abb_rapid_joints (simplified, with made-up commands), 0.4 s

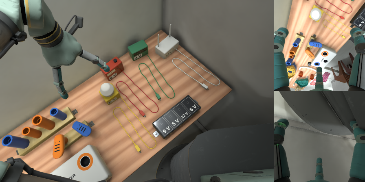R joints -32 7 -10 70 8 -35 4, 46 -231 372, 12 0 -99, 94 32 11, 142, tips 0 -82 147, 71 41 147, -71 41 147. L joints -17 130 15 98 -81 95 -103, 413 438 1120, 0 0 -100, 0 -100 0, 142, tips 0 82 147, 71 -41 147, -71 -41 147. Torso joints 346. Camera 130 240 1539, 42 7 -90, -9 -99 -11
T_ROB_R: MoveAbsJ [-31.7,7.4,-9.9,69.7,8.0,-35.2,3.6], v10, fine, tool0;
T_ROB_R: g_MoveTo 142.1;
T_ROB_R: Set_thumb [0.0,-81.8,146.7];
T_ROB_R: Set_index [70.7,40.8,146.7];
T_ROB_R: Set_middle [-70.7,40.8,146.7];
T_ROB_L: MoveAbsJ [-17.3,130.0,15.0,98.2,-81.4,95.1,-102.5], v10, fine, tool0;
T_ROB_L: g_MoveTo 142.1;
T_ROB_L: Set_thumb [0.0,82.0,146.6];
T_ROB_L: Set_index [71.1,-41.0,146.5];
T_ROB_L: Set_middle [-71.1,-41.1,146.5];
Set_torso [345.5];

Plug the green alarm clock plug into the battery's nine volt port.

T_ROB_R: MoveAbsJ [-31.9,7.3,-9.8,70.2,8.0,-35.6,3.7], v10, fine, tool0;
T_ROB_L: MoveAbsJ [-17.1,126.6,15.3,96.7,-79.3,94.6,-101.0], v40, fine, tool0;
T_ROB_L: g_MoveTo 124.6;
T_ROB_L: Set_thumb [0.0,69.8,146.7];
T_ROB_L: Set_index [60.0,-34.7,146.7];
T_ROB_L: Set_middle [-60.0,-34.7,146.7];
